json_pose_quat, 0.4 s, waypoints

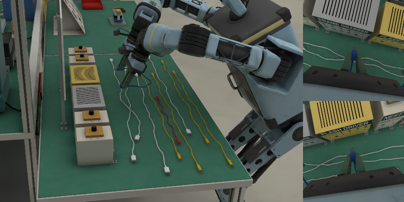R 567 -200 119, 42 0 -91, 0 -100 0, 15. L 579 -15 119, 43 1 -90, 1 -100 -1, 15. Base. Camera 840 1598 868, -20 -87 -45, -98 20 5
{"right": {"position": [0.567, -0.200, 0.119], "rotation": [0.002, -0.977, 0.001, -0.213], "gripper": 0.015}, "left": {"position": [0.579, -0.015, 0.119], "rotation": [0.006, -0.975, -0.005, -0.220], "gripper": 0.015}, "base": [0.000, 0.000, 0.000]}

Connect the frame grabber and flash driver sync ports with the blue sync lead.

{"right": {"position": [0.566, -0.201, 0.119], "rotation": [0.002, -0.977, 0.002, -0.213], "gripper": 0.000}, "left": {"position": [0.578, -0.016, 0.119], "rotation": [0.006, -0.975, -0.005, -0.221], "gripper": 0.000}, "base": [0.011, 0.011, -0.009]}
